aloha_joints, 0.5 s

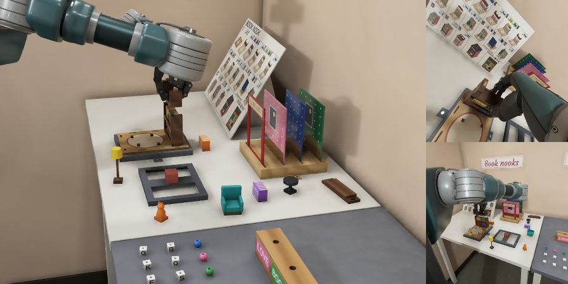R joints 67 43 -84 123 34 -100 103, 496 -101 946, 1 0 -100, 88 -47 1, 27, tips 15 24 124, 24 66 126, 7 66 125, -10 42 56, -22 42 51. Torso joints 746. Base. Camera -440 -1279 1462, 62 67 -40, 74 -68 1
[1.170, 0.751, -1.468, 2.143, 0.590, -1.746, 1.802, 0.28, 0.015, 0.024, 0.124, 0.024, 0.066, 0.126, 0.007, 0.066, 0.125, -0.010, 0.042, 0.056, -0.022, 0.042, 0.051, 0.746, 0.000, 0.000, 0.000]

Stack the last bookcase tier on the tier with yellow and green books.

[1.155, 0.765, -1.472, 2.142, 0.574, -1.727, 1.806, 0.12, 0.017, 0.043, 0.119, 0.023, 0.057, 0.123, 0.006, 0.057, 0.122, -0.010, 0.042, 0.057, -0.022, 0.042, 0.051, 0.746, 0.000, 0.000, 0.000]
